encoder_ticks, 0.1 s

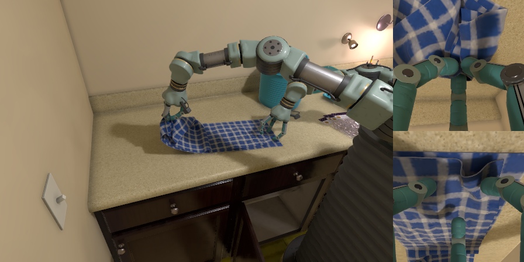R joints 81 -19 -99 61 -113 71 97, 457 281 28, 3 34 -94, -81 56 17, 54, tips 0 -35 147, 30 17 147, -30 17 147. L joints 110 31 117 47 -101 -70 -98, 501 735 169, 22 22 -95, -72 70 -1, 4, tips 0 12 145, 8 -4 144, -8 -5 145. Torso joints 444. Camera -286 857 674, 77 -23 -59, -28 -96 1
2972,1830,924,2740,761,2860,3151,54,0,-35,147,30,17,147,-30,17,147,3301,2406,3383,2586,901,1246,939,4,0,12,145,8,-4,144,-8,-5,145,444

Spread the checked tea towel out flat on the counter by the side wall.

2961,1826,920,2729,757,2852,3149,54,0,-35,147,30,18,147,-31,18,147,3301,2407,3384,2584,901,1246,940,0,0,6,142,3,-1,141,0,-1,140,444
